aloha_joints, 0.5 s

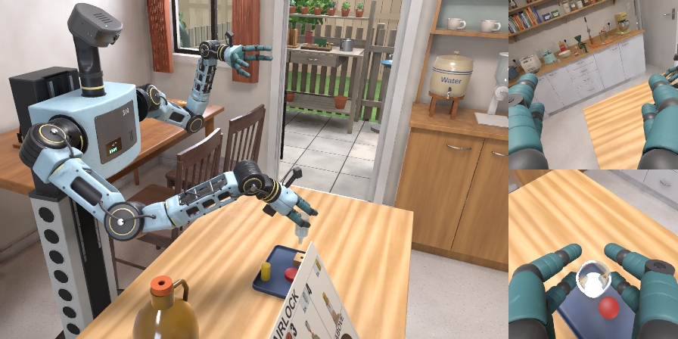R joints 53 10 -30 71 43 -64 78, 701 -48 961, 61 48 -63, 62 -78 0, 22, tips 19 -19 131, 19 19 131, -19 24 132, -19 -24 132. L joints 19 52 44 125 -95 76 -109, 447 377 1278, 92 -37 -7, -38 -87 -32, 112, tips 19 66 131, 19 -66 131, -19 -66 131, -19 66 131. Torso joints 656. Base. Camera 780 -949 1517, -22 87 -43, 97 26 3
[0.332, 0.908, 0.775, 2.188, -1.659, 1.328, -1.906, 1.00, 0.019, 0.066, 0.131, 0.019, -0.066, 0.131, -0.019, -0.066, 0.131, -0.019, 0.066, 0.131, 0.924, 0.179, -0.528, 1.241, 0.747, -1.121, 1.365, 0.20, 0.019, -0.019, 0.131, 0.019, 0.019, 0.131, -0.019, 0.024, 0.132, -0.019, -0.024, 0.132, 0.656, 0.000, 0.000, 0.000]

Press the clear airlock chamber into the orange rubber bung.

[0.332, 0.908, 0.775, 2.187, -1.659, 1.328, -1.907, 1.00, 0.019, 0.066, 0.131, 0.019, -0.066, 0.131, -0.019, -0.066, 0.131, -0.019, 0.066, 0.131, 0.897, 0.375, -0.396, 1.651, 0.693, -1.428, 1.642, 0.20, 0.019, -0.020, 0.131, 0.019, 0.019, 0.131, -0.019, -0.003, 0.121, -0.019, 0.003, 0.121, 0.656, 0.000, 0.000, 0.000]
